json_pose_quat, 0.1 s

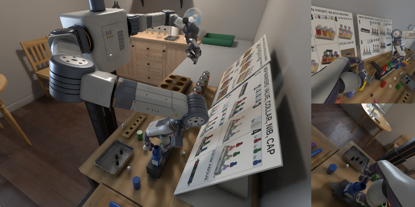R 521 -316 133, 0 0 -100, -100 -9 0, 27, tips 15 26 124, 23 68 125, 6 68 125, -10 41 65, -22 40 59. L 455 154 284, -26 -72 -64, -94 34 0, 0, tips 33 -78 95, 28 -110 121, 5 -40 64, -9 -38 59, -22 -37 55. Base. Camera 684 -635 601, -37 71 -60, 89 46 -1
{"right": {"position": [0.521, -0.316, 0.133], "rotation": [0.000, -0.740, 0.673, -0.002], "gripper": 0.027, "thumb": [0.015, 0.026, 0.124], "index": [0.023, 0.068, 0.125], "middle": [0.006, 0.068, 0.125], "ring": [-0.010, 0.041, 0.065], "little": [-0.022, 0.040, 0.059]}, "left": {"position": [0.455, 0.154, 0.284], "rotation": [0.346, 0.519, -0.743, 0.244], "gripper": 0.000, "thumb": [0.033, -0.078, 0.095], "index": [0.028, -0.110, 0.121], "middle": [0.005, -0.040, 0.064], "ring": [-0.009, -0.038, 0.059], "little": [-0.022, -0.037, 0.055]}, "base": [0.000, 0.000, 0.000]}

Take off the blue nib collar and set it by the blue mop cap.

{"right": {"rotation": [0.000, -0.577, 0.817, -0.002], "little": [-0.021, 0.040, 0.059]}, "left": {"position": [0.456, 0.153, 0.284], "index": [0.028, -0.111, 0.121], "middle": [0.005, -0.041, 0.064], "ring": [-0.010, -0.038, 0.058], "little": [-0.022, -0.037, 0.054]}}
